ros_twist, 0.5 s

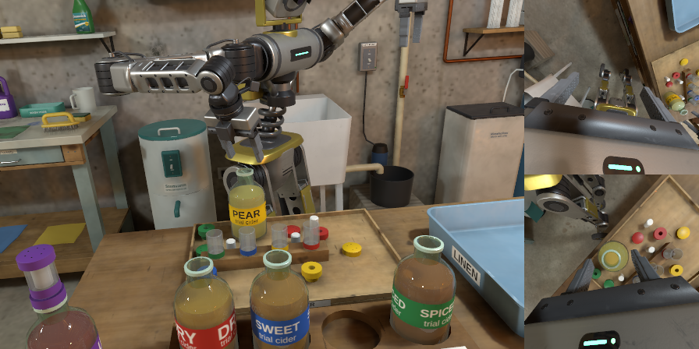R 169 -369 221, -3 39 -92, 99 11 1, 67. L 382 128 427, 0 0 -100, 0 -100 0, 110. Base. Camera 717 -1050 529, -55 74 -38, 82 57 -5

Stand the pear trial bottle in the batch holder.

right_twist: {linear: {x: -0.010, y: 0.002, z: -0.020}, angular: {x: 0.00, y: -0.01, z: 0.00}}
right_gripper: {position: 0.067}
left_twist: {linear: {x: 0.000, y: 0.000, z: 0.000}, angular: {x: 0.00, y: 0.00, z: 0.00}}
left_gripper: {position: 0.110}
cmd_vel: {linear: {x: 0.000, y: 0.000}, angular: {z: 0.000}}
